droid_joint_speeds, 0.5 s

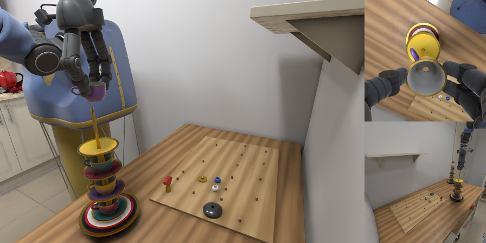R joints 152 56 -126 130 -83 35 37, 531 -343 402, 1 1 -100, -49 87 1, 47, tips 0 -35 176, 15 34 178, -15 35 178. Torso joints 663. Base. Camera 954 -623 475, -50 79 -35, 85 53 -1

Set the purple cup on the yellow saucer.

[0.01, 0.01, -0.05, 0.01, 0.00, -0.02, -0.01, 0.79, 0.000, 0.000, 0.000, 0.000, 0.000, 0.000, 0.000, 0.000, 0.000, 0.000, 0.000, 0.000, 0.000]
